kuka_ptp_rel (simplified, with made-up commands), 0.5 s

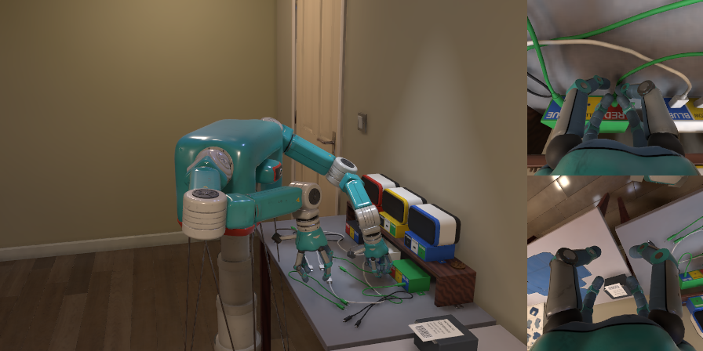R joints 43 84 -45 135 78 -81 10, 348 -332 215, 16 2 -99, 62 78 12, 55, tips 0 -34 123, 34 0 123, 0 34 123, -34 0 123. L joints 60 22 -76 78 48 -81 59, 490 104 29, 24 16 -96, -95 24 -19, 8, tips 0 9 119, 18 0 123, 0 -12 120, -12 0 120. Torso joints 507. Base. Camera 570 -1514 816, -28 92 -27, 96 29 -1

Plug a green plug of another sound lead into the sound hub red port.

R: PTP_REL {A1 -0.06, A2 0.12, A3 0.04, A4 0.11, A5 0.01, A6 0.08, A7 0.03}
L: PTP_REL {A1 0.00, A2 0.03, A3 -0.01, A4 0.15, A5 -0.03, A6 -0.07, A7 0.10}
L: GRIP(36.6)
L: SET_thumb({thumb_x 0.0, thumb_y 7.7, thumb_z 1.9})
L: SET_index({index_x -0.9, index_y 0.0, index_z 0.2})
L: SET_middle({middle_x 0.0, middle_y 1.3, middle_z 0.1})
L: SET_ring({ring_x 1.1, ring_y 0.0, ring_z -0.1})
